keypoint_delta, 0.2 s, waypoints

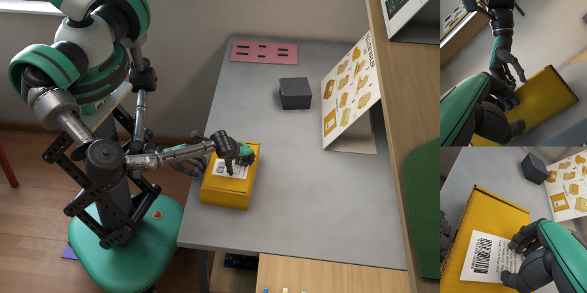R 39 1109 1050, 1 100 0, 51 0 86, 36, tips 14 21 124, 21 72 125, 4 73 125, -12 73 121, -28 75 109. L -80 1152 1070, 77 62 -15, -60 79 14, 24, tips 15 -28 124, 21 -66 125, 4 -66 125, -13 -67 122, -27 -68 109. Base. Camera 2000, -1 70 72, 100 1 0

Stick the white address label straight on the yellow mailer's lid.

R486505503497500500497501500t501501500i500500500m500500502r500500500l500500500 L501500500496504501502497499t500501500i500501500m500501500r500500500l500500500 B500500500
